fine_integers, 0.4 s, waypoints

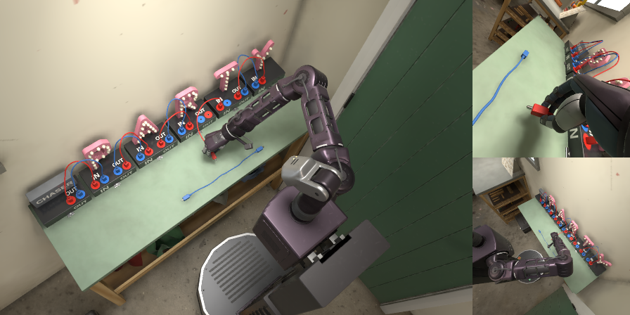R 449 -49 912, 10 7 -99, 24 97 9, 7, tips 12 27 104, 21 47 106, 6 46 105, -9 35 47, -18 35 43. Base. Camera -18 399 2285, 26 -34 -90, -62 -78 11
44928,-4866,91222,3684,30299,1186,691,1185,2679,10440,2091,4690,10563,603,4571,10521,-881,3526,4729,-1819,3474,4280,0,0,0

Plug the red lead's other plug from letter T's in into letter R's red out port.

46152,-8039,92285,252,28123,1320,0,1480,4675,9742,1808,3650,10169,463,3700,10103,-902,3540,4714,-1777,3417,4319,-2,-9,0
